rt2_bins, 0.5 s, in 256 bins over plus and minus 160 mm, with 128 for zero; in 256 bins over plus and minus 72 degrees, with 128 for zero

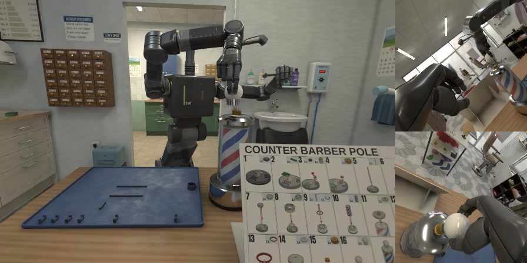R 576 -103 397, -1 0 -100, 76 -65 -1, 50, tips 15 13 124, 24 78 125, 7 78 125, -10 43 56, -22 42 51. L 443 269 426, 48 -51 -71, -40 60 -69, 16, tips 15 -31 124, 21 -62 125, 4 -62 126, -12 -62 122, -28 -65 109. Base. Camera 1103 -502 397, -87 45 -22, 45 89 2

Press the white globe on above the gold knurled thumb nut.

0 132 134 121 128 128 129 162 128 128 128 128 128 128 128 128 128 128 128 128 128 128 128 128 127 128 128 128 128 213 128 128 128 128 128 128 128 128 128 128 128 128 128 128 128 128 128 128
